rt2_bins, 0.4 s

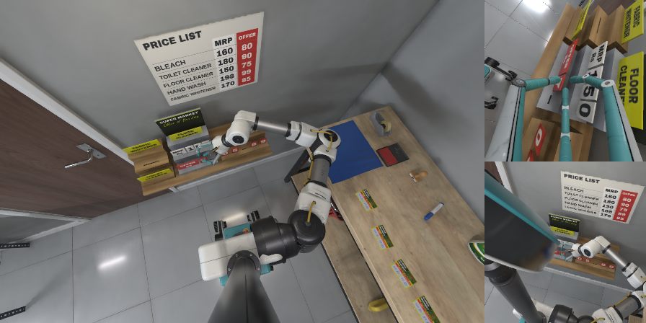R 478 86 87, 13 64 -76, 99 0 17, 22, tips 0 -18 199, 15 9 199, -14 9 199. Base. Camera 64 -20 954, 36 -9 -93, -24 -97 0

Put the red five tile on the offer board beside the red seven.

0 134 70 147 129 127 123 224 128 128 128 128 128 128 128 128 128 128 128 128
